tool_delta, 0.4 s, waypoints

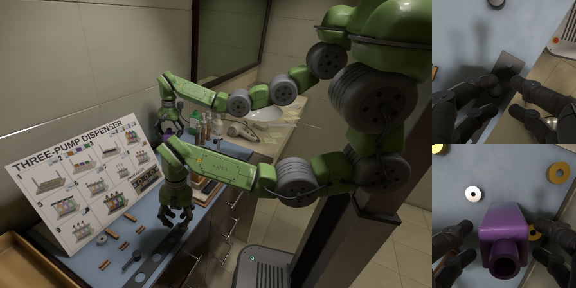R -179 525 899, 0 100 0, -99 0 13, 65, tips 18 -41 147, 18 40 146, -18 41 146, -18 -41 146. L -77 566 454, 0 100 1, 100 0 -3, 12, tips 18 14 146, 18 -14 147, -18 -14 146, -18 14 147. Base. Camera 650, 4 52 85, 100 -8 0

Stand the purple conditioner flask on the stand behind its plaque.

R500500500500500500489t500506500i500494500m500494500r500506500 L500500500500500500499t500500500i500499501m500500500r500500500 B500500500
